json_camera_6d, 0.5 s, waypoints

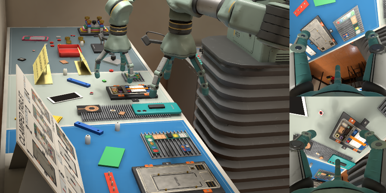R -101 -81 1727, -6 92 39, 97 -5 25, 120, tips 0 -68 147, 59 34 147, -59 34 147. L 81 -29 1295, -6 92 39, -22 -39 89, 142, tips 0 82 147, 71 -41 147, -71 -41 147. Base. Camera 696, 6 -92 -39
{"right": {"position": [-0.101, -0.081, 1.727], "rotation": [-0.247, -0.391, 0.887, 0.967, -0.046, 0.249], "gripper": 0.120, "thumb": [0.000, -0.068, 0.147], "index": [0.059, 0.034, 0.147], "middle": [-0.059, 0.034, 0.147]}, "left": {"position": [0.081, -0.029, 1.295], "rotation": [-0.973, 0.037, -0.228, -0.224, -0.393, 0.892], "gripper": 0.142, "thumb": [0.000, 0.082, 0.147], "index": [0.071, -0.041, 0.147], "middle": [-0.071, -0.041, 0.147]}, "base": [0.000, 0.000, 0.000]}

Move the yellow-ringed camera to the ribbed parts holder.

{"right": {"position": [-0.101, -0.081, 1.727], "rotation": [-0.247, -0.391, 0.887, 0.967, -0.046, 0.249], "gripper": 0.085, "thumb": [0.000, -0.056, 0.147], "index": [0.041, 0.024, 0.147], "middle": [-0.039, 0.022, 0.147]}, "left": {"position": [0.081, -0.029, 1.295], "rotation": [-0.973, 0.037, -0.228, -0.224, -0.394, 0.892], "gripper": 0.142, "thumb": [0.000, 0.082, 0.147], "index": [0.071, -0.041, 0.147], "middle": [-0.071, -0.041, 0.147]}, "base": [0.000, 0.000, 0.000]}
